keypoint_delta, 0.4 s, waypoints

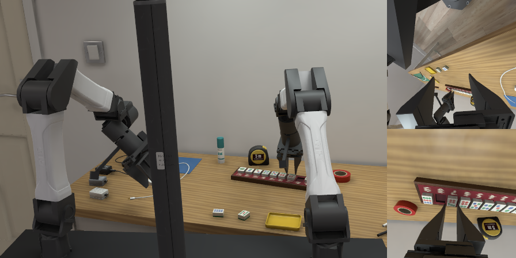R 273 589 1312, 19 90 39, -91 1 42, 25. L -155 520 1135, 66 75 -6, -46 46 76, 75. Camera 634, -2 31 95, 100 6 0

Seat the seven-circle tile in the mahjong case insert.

R502426445535493519433491530 L500500500
